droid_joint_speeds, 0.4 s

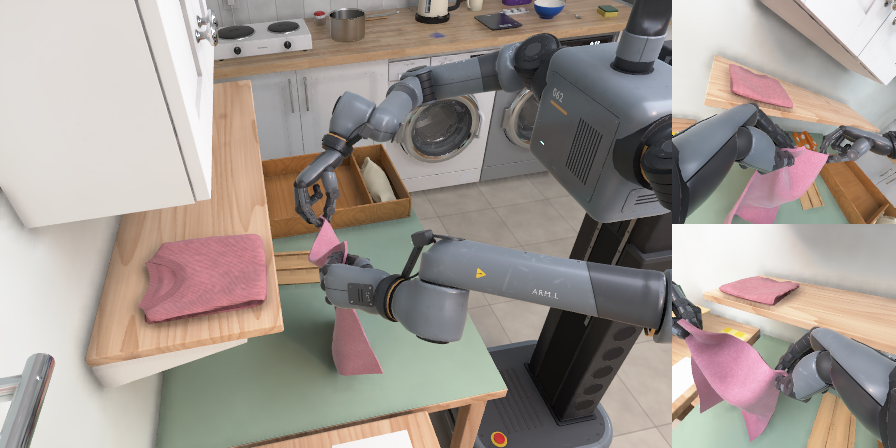R joints 51 49 -48 111 53 -58 71, 618 -8 1108, -6 52 -85, 99 12 0, 0, tips 17 40 122, 25 58 124, 6 56 123, -14 42 56. L joints 57 86 -59 108 144 -23 18, 604 159 1150, -7 -90 -44, -100 7 1, 0, tips 17 -38 125, 24 -53 125, 6 -51 125, -14 -43 56. Torso joints 735. Base. Camera 686 715 1699, -10 -76 -64, -98 17 -5

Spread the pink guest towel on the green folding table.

[0.26, -0.03, -0.06, -0.08, 0.02, -0.29, -0.04, 1.00, 0.000, 0.000, 0.000, 0.000, 0.000, 0.000, 0.000, 0.000, 0.000, 0.000, 0.000, 0.000, -0.16, -0.19, 0.17, -0.21, -0.05, -0.10, -0.08, 1.00, 0.000, 0.000, 0.000, 0.000, 0.000, 0.000, 0.000, 0.000, 0.000, 0.000, 0.000, 0.000, 0.011, 0.000, 0.000, 0.000]
